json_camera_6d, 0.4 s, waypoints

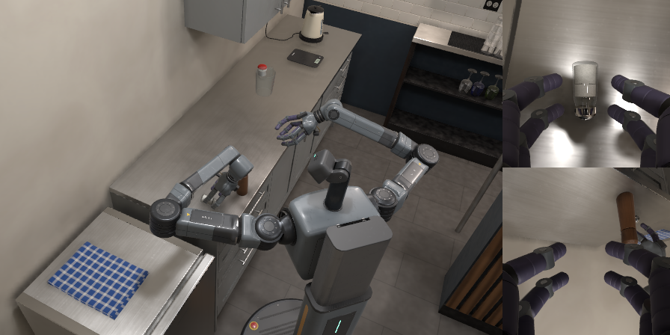R 140 -149 2050, -85 41 32, 7 69 -72, 49, tips 22 -34 176, 22 34 176, -22 34 176, -22 -34 176. L -170 132 2002, -50 50 71, 36 -63 69, 61, tips 22 41 176, 22 -40 176, -22 -40 176, -22 40 176. Camera 2449, 7 -72 -69
{"right": {"position": [0.140, -0.149, 2.050], "rotation": [0.517, 0.593, 0.618, 0.069, 0.690, -0.720], "gripper": 0.049, "thumb": [0.022, -0.034, 0.176], "index": [0.022, 0.034, 0.176], "middle": [-0.022, 0.034, 0.176], "ring": [-0.022, -0.034, 0.176]}, "left": {"position": [-0.170, 0.132, 2.002], "rotation": [-0.791, -0.596, -0.134, 0.355, -0.627, 0.693], "gripper": 0.061, "thumb": [0.022, 0.041, 0.176], "index": [0.022, -0.040, 0.176], "middle": [-0.022, -0.040, 0.176], "ring": [-0.022, 0.040, 0.176]}}

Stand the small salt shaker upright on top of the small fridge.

{"right": {"position": [0.140, -0.149, 2.050], "rotation": [0.517, 0.593, 0.618, 0.069, 0.690, -0.720], "gripper": 0.049, "thumb": [0.022, -0.034, 0.176], "index": [0.022, 0.034, 0.176], "middle": [-0.022, 0.034, 0.176], "ring": [-0.022, -0.034, 0.176]}, "left": {"position": [-0.172, 0.153, 2.023], "rotation": [-0.796, -0.588, -0.144, 0.341, -0.632, 0.697], "gripper": 0.062, "thumb": [0.022, 0.041, 0.176], "index": [0.022, -0.040, 0.176], "middle": [-0.022, -0.040, 0.176], "ring": [-0.022, 0.040, 0.176]}}
